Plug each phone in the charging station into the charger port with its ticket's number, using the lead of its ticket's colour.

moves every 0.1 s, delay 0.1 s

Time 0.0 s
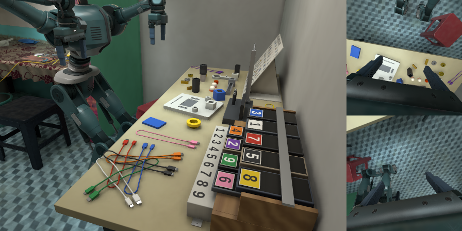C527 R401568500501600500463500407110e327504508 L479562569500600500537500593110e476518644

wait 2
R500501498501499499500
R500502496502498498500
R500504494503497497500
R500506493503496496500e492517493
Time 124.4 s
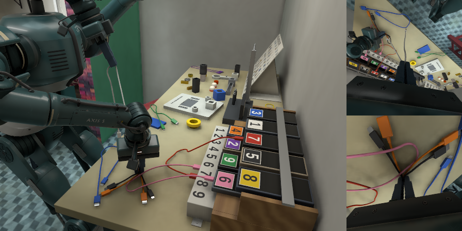C527 R474626403495596527402501481005e415547355 L453556440537593503491500600003e468500506

hold
hold
hold
hold
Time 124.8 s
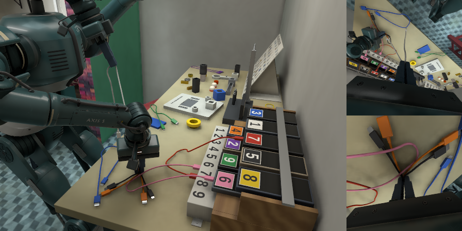C527 R474626403495596527402501481005e415547355 L453556440537593503491500600003e468500506

hold
L503502504501498499500
L506510507501496499500
L509517510500495500500
L510522514500495500500
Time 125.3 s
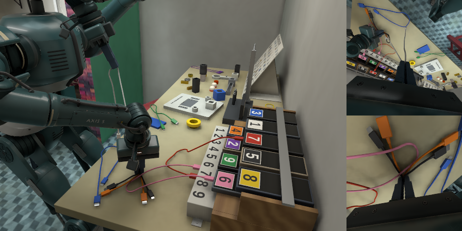C527 R474626403495596527402501481005e415547355 L454558441537593504489500599003e469501506

L510525516500495500500
L510527518500495500500
L508527519500495500500
L507526520500495500500
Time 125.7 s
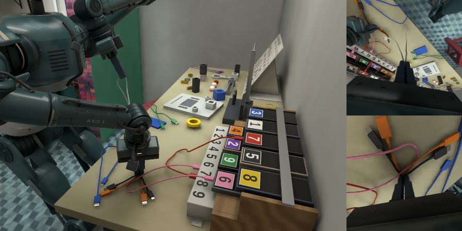C527 R474627402495597525402500482005e415547355 L458567447537593507481500598003e473505511

L506525520500494500500e507507511
R500501500500500500515 L505525521501494500500e506506511
L503525521501495500500
L502525521500495500500
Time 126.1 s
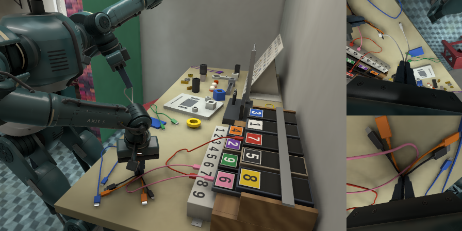C527 R474627402495597525402500482008e415547355 L461580458536593510472500596003e477509516

L502524519500495501500
R502500500 L501522517500495501500
R502493501 L500518513500496500500
R501485501 L500512508
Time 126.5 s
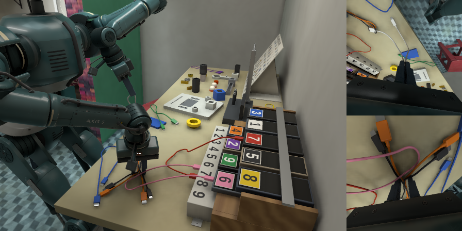C527 R473627402495597525402500482020e415547355 L462590466535593513465500594003e480514520

R500477503499499500500e499485500 L500506504500499500500
R500474507498496499500
R499477511496491498500
R499483514494487497500
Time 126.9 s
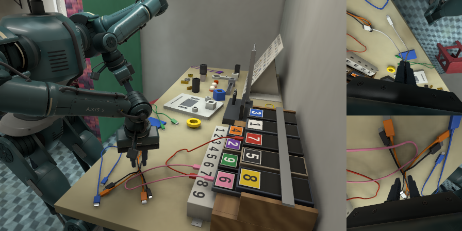C527 R474618404495597524402500479020e415542355 L462594468535593514463500593003e481515520

R499488517493485497500
R500492519493484497500
R499495520494484497500
R499496520494484497500
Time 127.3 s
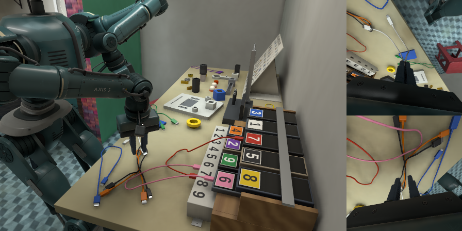C527 R473612411496599513409502458020e420538359 L462594468535593514463500593003e481515520

R499497520493485497500
R500498518494487497500
R500500514496490497500
R500500509497492498500
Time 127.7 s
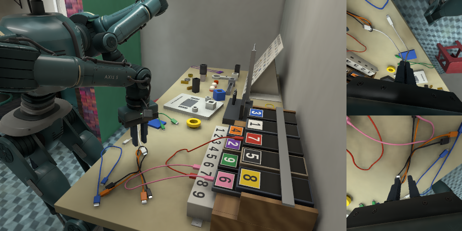C527 R473611419498600503421500439020e426535364 L462594468535593514463500593003e481515520

R500500505e504494505
Re502495503
R500500500
hold
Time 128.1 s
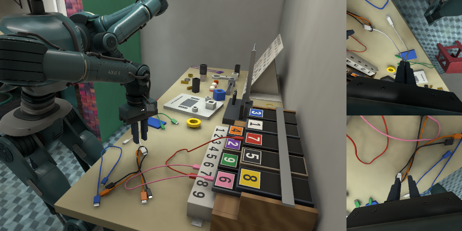C527 R473611422500600500425500434020e429533367 L462593468535593514463500593003e481515520

R499500500500501500493
R500502500500505500500
R501503499500509500500
R502505499500513500500
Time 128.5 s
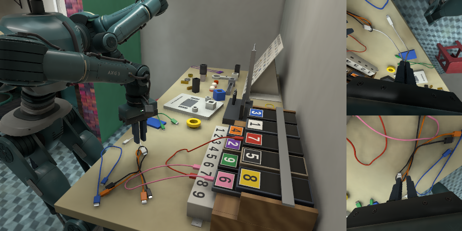C527 R473611422500600500423500436013e429533367 L462594468535593514463500593003e481515520

R502506499500517500500
R502506499500519500500
R502506499500519500500
R502507499500519500500
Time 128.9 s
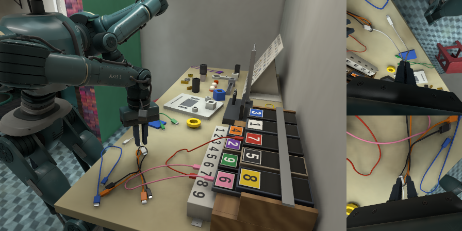C527 R474614421500600500409500459013e429535367 L462594468535593514463500593003e481515520

R502507499500519500500
R501506500500518500500
R501506500500518500500e501499501
R501507499500519500500
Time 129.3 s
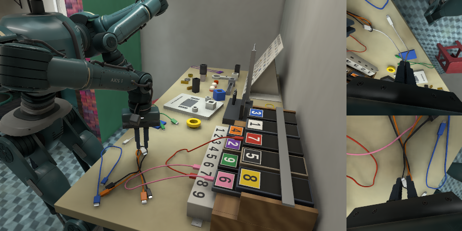C527 R475617421500600500401500487013e430536367 L462594468535593514463500593003e481515520

R502507499500519500500
R502510499500517500500
R502512499500514500500
R501516499500508500500
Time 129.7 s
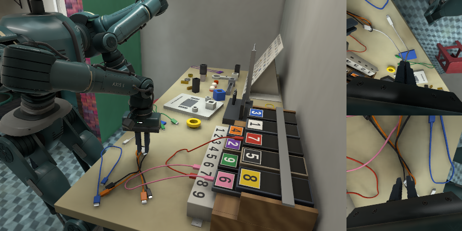C527 R475621421500600500401500514013e431537368 L462594468535593514463500593003e481515520

R500518500
R501514500
R501508500
R500505500500500500487 L500500500
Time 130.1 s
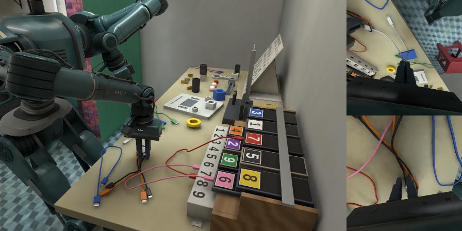C527 R476626420500600500402500518013e432541369 L462593468535593514463500593003e481515520

hold
R500505500
hold
hold
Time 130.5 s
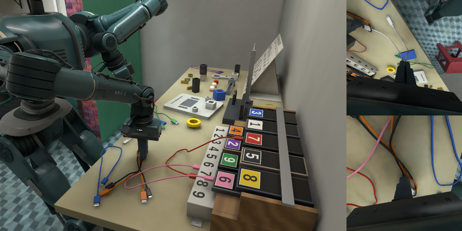C527 R475626421499600500402499519000e432541369 L462593468535593514463500593003e481515520

hold
L501501504
L501502509
L501503514
L501503517
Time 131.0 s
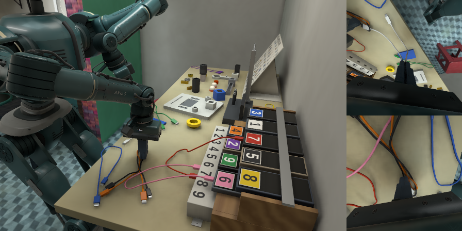C527 R475626421499600500402499519000e432541369 L462594470535593514463500593003e481515522

L502503518
L502503518
L501503517e499498515
L501503516
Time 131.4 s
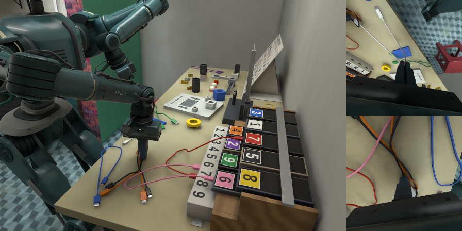C527 R475626421499600500402499519000e432541369 L462595477535593514463500593003e482516529

L501502513
L501501509
L501501504
hold
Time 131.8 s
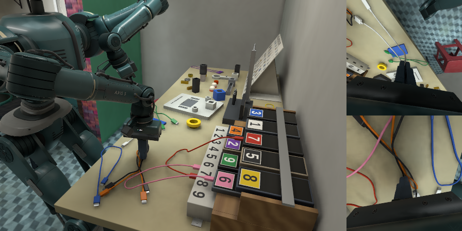C527 R475626421499600500402499518000e432541369 L462596483535593514463500593003e481515534

hold
hold
hold
R502499498 L502492495
R501493497e497492498 L504483490
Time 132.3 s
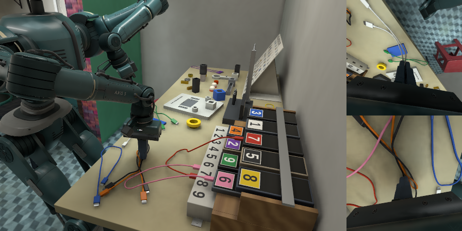C527 R475626421499600500402499519000e432541369 L462596484535593514463500593003e481516535

R499486495502499498500 L506475485500500499500
R497480494505499498500 L507470482
R495479491508499498500 L508469480501500499500
R494481489511498498500 L510470478
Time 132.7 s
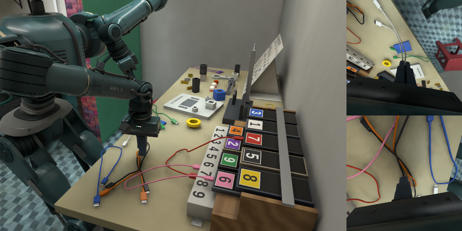C527 R475621419501600504402500518000e428538366 L465586478535593514463500593003e479511534

R493484488512498499500 L512471477500501499500e493487490
R494486488511499499500 L513472477500501499500
R495490491509499499500 L514473477
R496494493506499499500 L516474476500500499500
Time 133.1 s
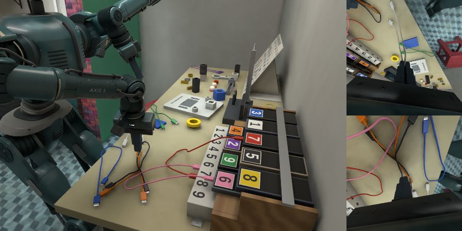C527 R472614414503598518401500516000e417538356 L469575469536592514464500593003e476506529

L518476476
R499499499 L519478476500500499500
L522480476
L523483477500501499500
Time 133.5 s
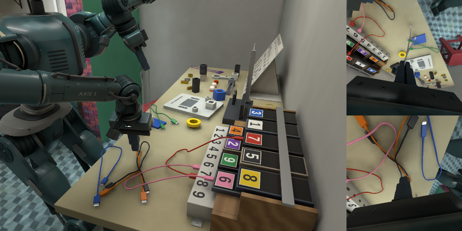C527 R471612412504597525401500515000e412539353 L477562457537592515464500593003e475504522

L522487480501501499500
L520491484
L520494487500500498500
L520496489
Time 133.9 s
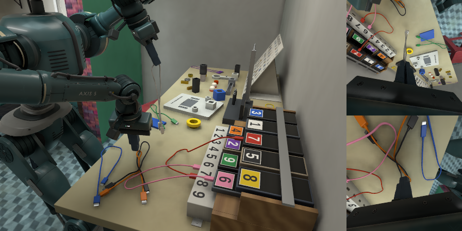C527 R471612412504597525401500515000e413539353 L486556448538591515464499593003e474504515

L520498490
L519500491
L515501494
L510501496
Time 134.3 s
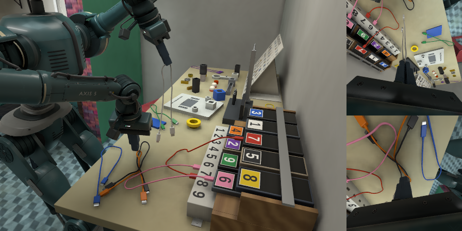C527 R471612412504597525401500515000e413539353 L495555444539591515464500593003e474506511

L505500498
hold
hold
hold
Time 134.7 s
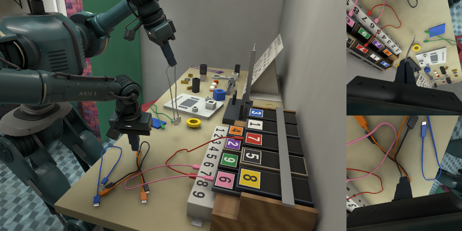C527 R471612412504597525401500515000e413539353 L498555443539591515465500594003e474507510

hold
hold
hold
hold
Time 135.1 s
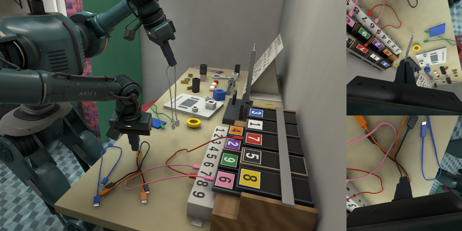C527 R471612412504597525401500515000e413539353 L498555443539591515465500594003e474507510

hold
hold
hold
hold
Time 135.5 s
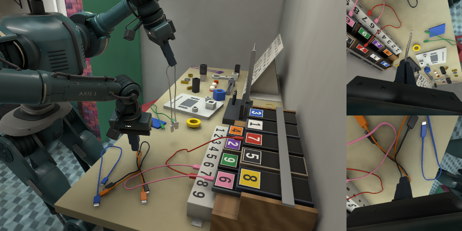C527 R471612412504597525401500515000e413539353 L498555443539591515465500593003e474507510

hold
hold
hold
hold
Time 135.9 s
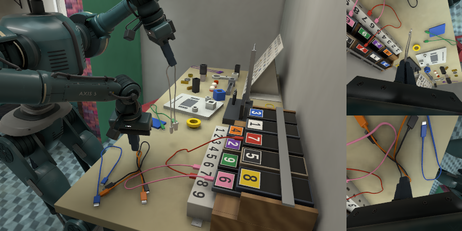C527 R471612412504597525401500515000e413539353 L498555443539591515465500593003e474507510

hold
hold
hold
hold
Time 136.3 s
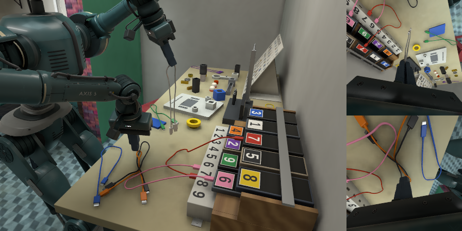C527 R471612412504597525401500515000e413539353 L498555443539591515465500593003e474507510

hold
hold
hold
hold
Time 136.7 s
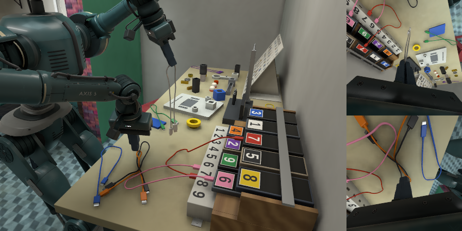C527 R471612412504597525401500515000e413539353 L498555443539591515465500593003e474507510

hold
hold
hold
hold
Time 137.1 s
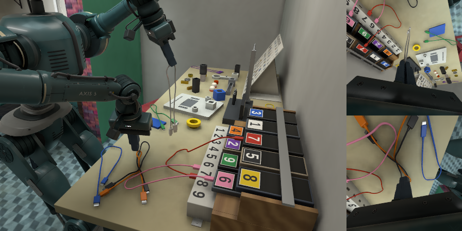C527 R471612412504597525401500515000e413539353 L498555443539591515465500593003e474507510

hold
L501500500500498500500
L502500500500496500500
L504501501500493500500
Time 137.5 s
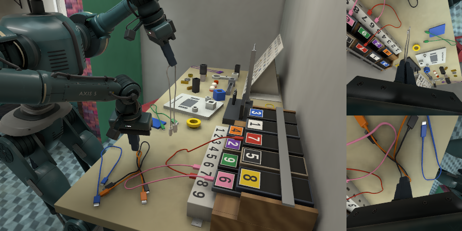C527 R471612412504597525401500515000e413539353 L498555443539591516463500593003e474507510

L505501501500491500500e497498494
L507502501501489500500
L509502501501487500500
L512504501500485500500
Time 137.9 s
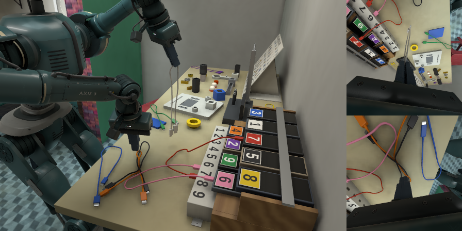C527 R471612412504597525401500515000e413539353 L500556443536591522449499586003e473507507

L515504501500483500500
L516505501500483499500
L516507501500483499500
L516507501500482500500
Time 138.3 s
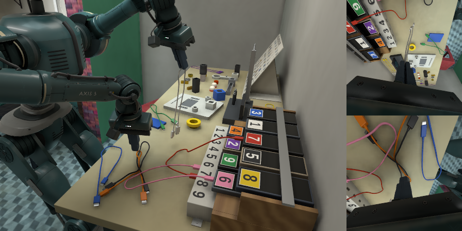C527 R471612412504597525401500515000e413539353 L507558443530591530429500571003e473510501

L514508501500482500500
L509510502500485500500
L502512504500487500500
L495515507500489500500
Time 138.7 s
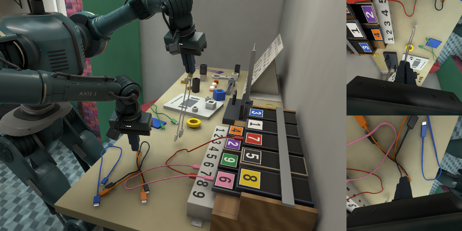C527 R471612412504597525401500515000e413539353 L512562444521591536414500551003e472515494

L489517508500491500500
L482519509500493500500e504495513
L475522510500495500500e502490515
R500500500 L469525513e504492518
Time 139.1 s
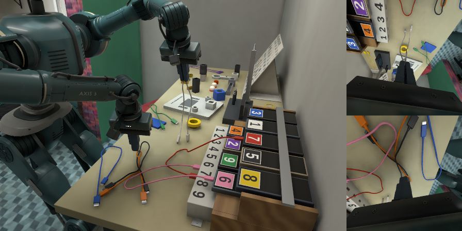C527 R471612412504597525401500515000e413539353 L507568447517591539409500540003e474516498

L467528514
L466529513
L466530512
L467531512
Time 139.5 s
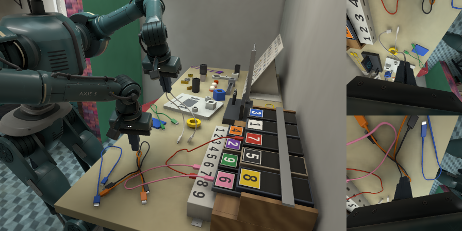C527 R471612412504597525401500515000e413539353 L491582454516591539408500538003e477514505

L468533513
L470534512
L470536513
L472539514
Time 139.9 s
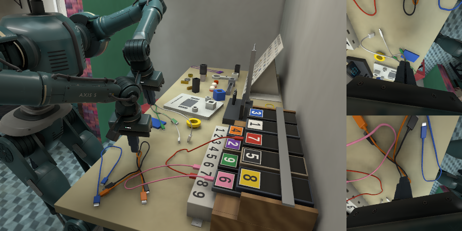C527 R470613412503597525401500514000e413540353 L479594458515592536407501537003e479517509

L474542512
L478537508
L481534508
L483531506
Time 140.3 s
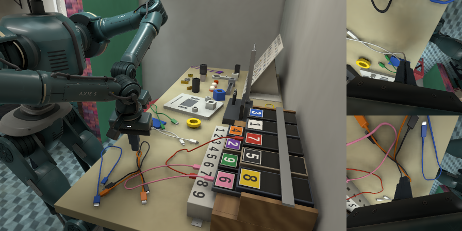C527 R471612412504597525401500515000e413539353 L467613464516590540408500538003e480524504

L486528505
L490522504
L493517503
L496511501
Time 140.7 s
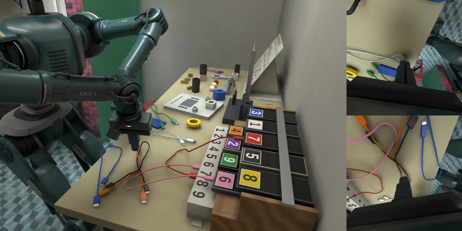C527 R471612412504597525401500515000e413539353 L462624466516591539408500538003e481531501

L498507500500500500516
hold
hold
hold
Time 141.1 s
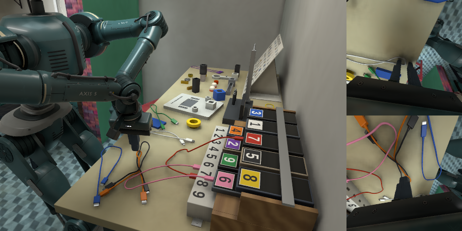C527 R471612412504597525401500515000e413539354 L461627466516591539408500538019e481534500

hold
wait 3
L500495500
L500490500
L500484500
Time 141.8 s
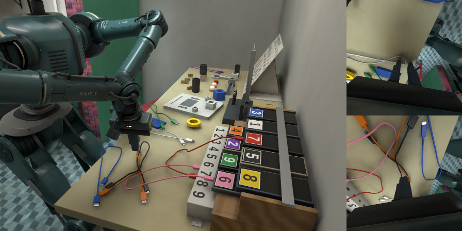C527 R471612412504597525401500515000e413539354 L461625466516591539408500538019e481533500

R500500500500500500520 L500480500
R500498497499499500500 L500481499
R499497494498498500500 L500485497
R499495492497498500500 L501486492499504500500
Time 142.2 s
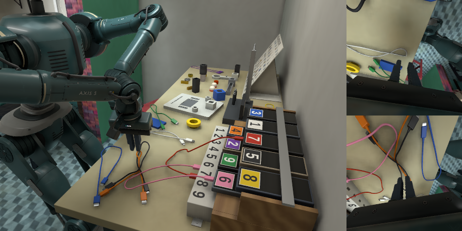C527 R471611411503597524401500514012e412539353 L461617466516591539408500538019e481528502

R499494490496497501500 L502486488499509500500
R498493489495496501500 L503490487498514501500
R498493489495495501500 L504494487498516501500
R498492488495495500500 L504497488498518502500
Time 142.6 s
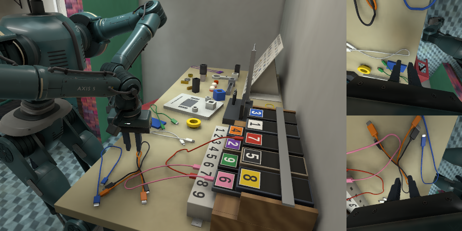C527 R470609407501598518400500509020e412537353 L462612461521592534415500552019e480525502

R498492489495494500500 L505498488497519502500
R497492490495493500500 L505498489497518502500
R498491490495494500500e500490502 L506499489498518502500
R498491490495494500500 L506500488498518502500
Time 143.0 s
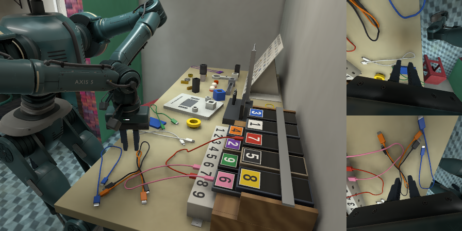C527 R469605402500599511400500499020e411535353 L464611456526593524432500574019e480525502

R498492492495493500500 L506500489498518502500
R498493493496493500500 L506500489498518502500
R498492493496493500500 L506500489499518502500
R499492492496493499500 L506501488499519503500
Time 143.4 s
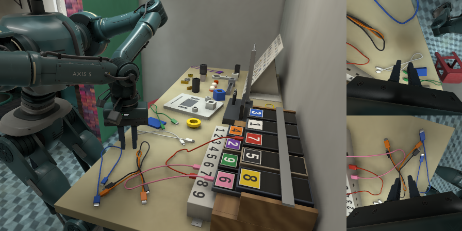C527 R468601399499600504401500489020e410532353 L467611451528595514455500589019e480525503

R499493492496493499500 L505501489499518503500
R499494493496493500500 L506501489499518503500
R499494493497493500500 L506501490499518503500
R500494493497493499500 L506501490499518502500
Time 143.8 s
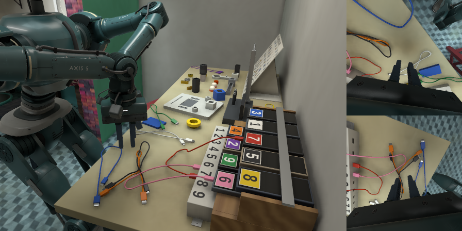C527 R467598396500600498402500478020e409530353 L469612446527596505482500598019e481526505

R501495493497493499500 L505501489500518502500
R501496493497494499500 L505502489500518503500
R501497494498495499500 L506502489500518503500
R500498495498496500500 L507502486500516503500
